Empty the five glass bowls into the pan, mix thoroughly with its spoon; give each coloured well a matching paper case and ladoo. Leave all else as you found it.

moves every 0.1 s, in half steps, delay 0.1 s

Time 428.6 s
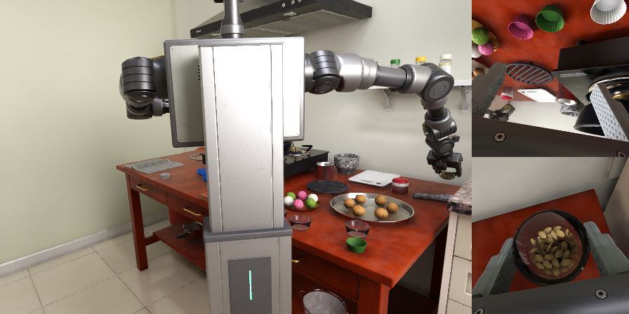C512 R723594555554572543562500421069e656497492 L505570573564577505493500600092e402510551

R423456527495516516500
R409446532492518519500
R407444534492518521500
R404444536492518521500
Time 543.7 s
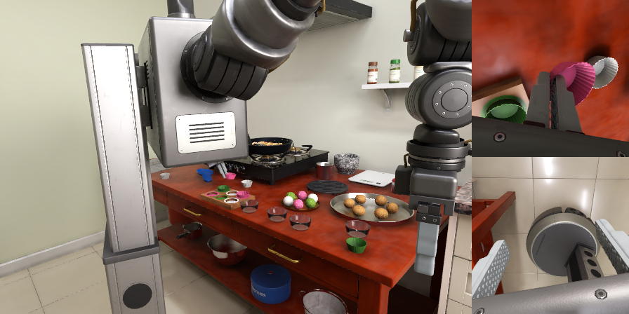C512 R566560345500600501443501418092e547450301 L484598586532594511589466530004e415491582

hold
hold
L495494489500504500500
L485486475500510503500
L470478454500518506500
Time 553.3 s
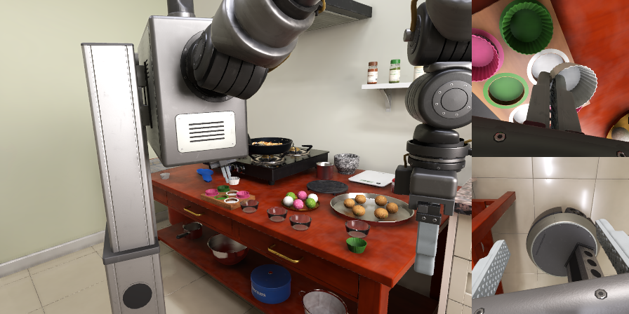C512 R566560345500600501443501418092e547450301 L488595555523597503597477508004e429495587

L496502493499502501500
hold
hold
hold
L501510501
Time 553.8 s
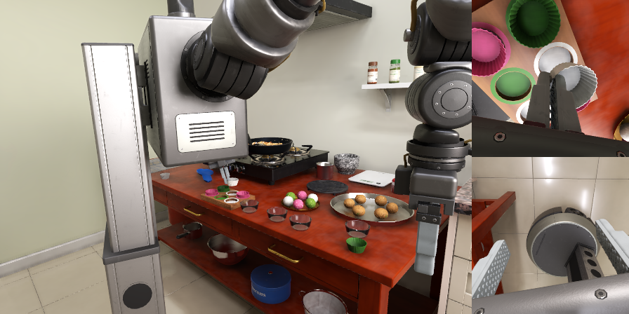C512 R566560345500600501443501418092e547450301 L488595554522597502597478508004e429496587

L500524503
L499538501
L499542501
L500536500
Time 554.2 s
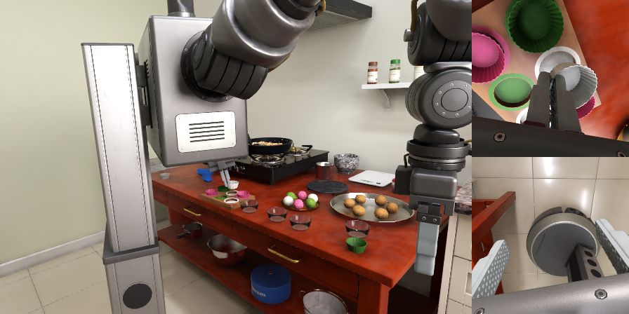C512 R566560345500600501443501418092e547450301 L487601555522598502597478508004e432498587

L500526500500502500512
hold
L500504500
L500500500
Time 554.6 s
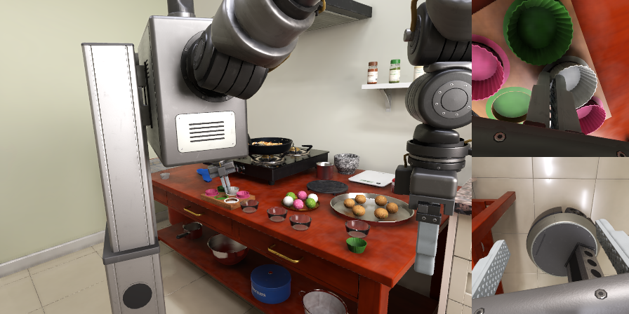C512 R566560345500600501443501418092e547450301 L488606555522598502597478507012e433500587

hold
hold
hold
L496484498
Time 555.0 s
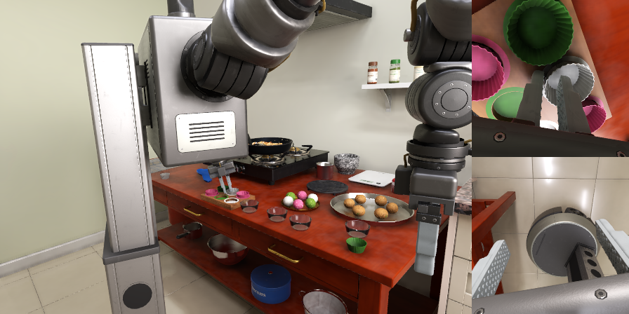C512 R566560345500600501443501418092e547450301 L488606555522597502597478507016e433500587

L492468500501498499500
L483448508
L471438522500500500500
L453458549
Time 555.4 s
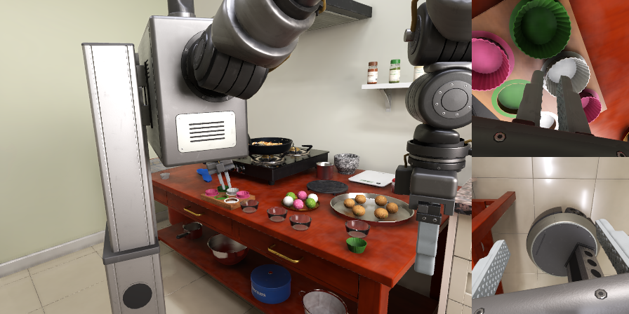C512 R566560345500600501443501418092e547450301 L485598556523597502597477507016e425494586

Re499500499 L435488574500502503500e413462469
L425504587498502504500
L427506585498502504500
L424506588501502507500
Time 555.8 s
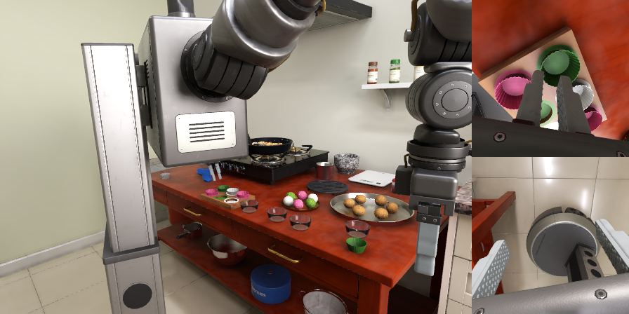C512 R565560345500600501443501418092e547450301 L472595571521598501598479506016e408487579

L425504587501502507500
L422504587503504509500e469488482
L422506587502506511500e481496488
L422506587501506513500
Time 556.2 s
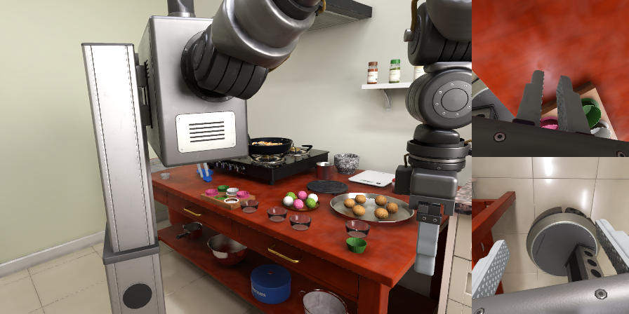C512 R566560345500600501443501418092e547450301 L455596589515599502599485504016e402484575

L425506587501506516500
L422506587502508517500
L422506587502510520500
L422504587502510523500
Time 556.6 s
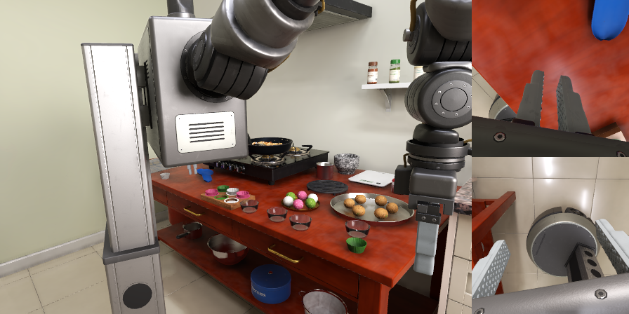C512 R566560345500600501443501418092e547450301 L439597607504600502600496498016e405483577

L421504585502510526500
L419506587503512530500
L419506587505514531500
L425504584503514530500
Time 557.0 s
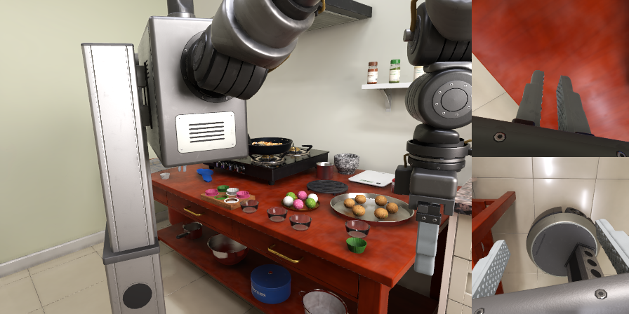C512 R565560345500600501443501418092e547450301 L422598626486599503598514490016e415488582

L428502578503514530500
L446502559502510523500
L465502538502508517500
L482500519
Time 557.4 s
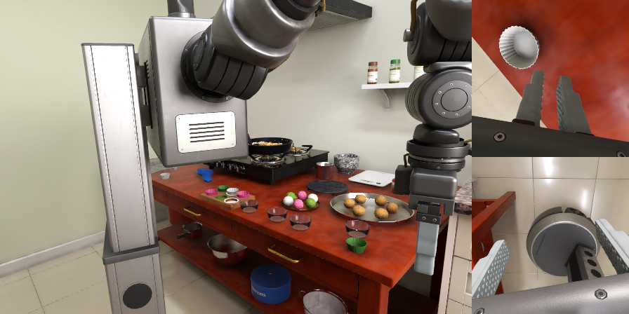C512 R566560345500600501443501418092e547450301 L409598640469595506593531482016e426497586

L494500505
hold
hold
hold
